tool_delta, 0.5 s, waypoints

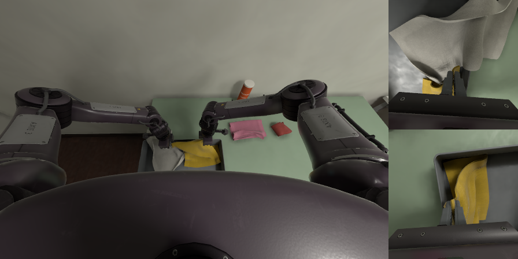R 70 724 298, 0 100 0, 0 0 -100, 5. L -150 732 285, 7 100 0, -1 0 100, 3. Base. Head 0 62. Camera 850, 0 89 46, 100 0 0

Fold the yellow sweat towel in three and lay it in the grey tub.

R511527447503498500496 L484482442498499500497 B500500500
